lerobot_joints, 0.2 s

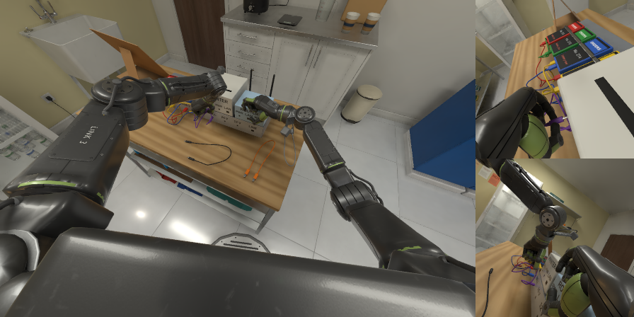R joints 43 13 -33 67 102 -47 -62, 599 35 156, 19 70 -69, 36 60 71, 18, tips 17 24 106, 17 70 108, 6 44 74, -10 40 66, -22 39 60. L joints 85 17 -107 54 63 -80 129, 660 224 90, 19 -12 -97, -18 -98 8, 0, tips 18 -36 105, 19 -53 108, 6 -45 63, -10 -43 56, -22 -42 51. Torso joints 467. Base. Head 7 57. Camera 95 9 603, 54 7 -84, 12 -99 0
{"right_j1.pos": 42.7, "right_j2.pos": 13.0, "right_j3.pos": -33.3, "right_j4.pos": 67.1, "right_j5.pos": 102.2, "right_j6.pos": -46.6, "right_j7.pos": -62.2, "right_grip.pos": 18, "right_thumb_x.pos": 17.2, "right_thumb_y.pos": 24.2, "right_thumb_z.pos": 106.2, "right_index_x.pos": 17.3, "right_index_y.pos": 70.0, "right_index_z.pos": 107.8, "right_middle_x.pos": 6.2, "right_middle_y.pos": 43.7, "right_middle_z.pos": 73.9, "right_ring_x.pos": -10.1, "right_ring_y.pos": 39.9, "right_ring_z.pos": 65.9, "right_little_x.pos": -21.5, "right_little_y.pos": 39.0, "right_little_z.pos": 59.7, "left_j1.pos": 85.3, "left_j2.pos": 17.4, "left_j3.pos": -107.1, "left_j4.pos": 53.9, "left_j5.pos": 62.8, "left_j6.pos": -79.8, "left_j7.pos": 128.5, "left_grip.pos": 0, "left_thumb_x.pos": 17.7, "left_thumb_y.pos": -35.9, "left_thumb_z.pos": 105.4, "left_index_x.pos": 19.0, "left_index_y.pos": -53.2, "left_index_z.pos": 107.5, "left_middle_x.pos": 6.2, "left_middle_y.pos": -44.7, "left_middle_z.pos": 62.8, "left_ring_x.pos": -10.0, "left_ring_y.pos": -42.9, "left_ring_z.pos": 56.0, "left_little_x.pos": -21.5, "left_little_y.pos": -41.8, "left_little_z.pos": 50.9, "t1.pos": 467.1, "forward.pos": 0.0, "left.pos": 0.0, "turn_left.pos": 0.0, "pan.pos": 7.0, "tilt.pos": 56.8}

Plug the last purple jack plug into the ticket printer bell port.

{"right_j1.pos": 42.7, "right_j2.pos": 13.0, "right_j3.pos": -33.3, "right_j4.pos": 67.1, "right_j5.pos": 102.2, "right_j6.pos": -46.6, "right_j7.pos": -62.2, "right_grip.pos": 18, "right_thumb_x.pos": 17.2, "right_thumb_y.pos": 24.1, "right_thumb_z.pos": 106.2, "right_index_x.pos": 17.2, "right_index_y.pos": 70.4, "right_index_z.pos": 107.9, "right_middle_x.pos": 6.4, "right_middle_y.pos": 43.9, "right_middle_z.pos": 73.5, "right_ring_x.pos": -10.1, "right_ring_y.pos": 40.1, "right_ring_z.pos": 65.5, "right_little_x.pos": -20.9, "right_little_y.pos": 39.1, "right_little_z.pos": 59.1, "left_j1.pos": 85.2, "left_j2.pos": 17.3, "left_j3.pos": -107.2, "left_j4.pos": 53.6, "left_j5.pos": 62.8, "left_j6.pos": -79.7, "left_j7.pos": 128.4, "left_grip.pos": 0, "left_thumb_x.pos": 21.6, "left_thumb_y.pos": -55.3, "left_thumb_z.pos": 95.0, "left_index_x.pos": 24.0, "left_index_y.pos": -33.6, "left_index_z.pos": 92.5, "left_middle_x.pos": 6.2, "left_middle_y.pos": -44.7, "left_middle_z.pos": 63.4, "left_ring_x.pos": -10.3, "left_ring_y.pos": -42.4, "left_ring_z.pos": 56.4, "left_little_x.pos": -21.1, "left_little_y.pos": -41.4, "left_little_z.pos": 51.2, "t1.pos": 467.1, "forward.pos": 0.0, "left.pos": 0.0, "turn_left.pos": 0.0, "pan.pos": 7.0, "tilt.pos": 56.8}
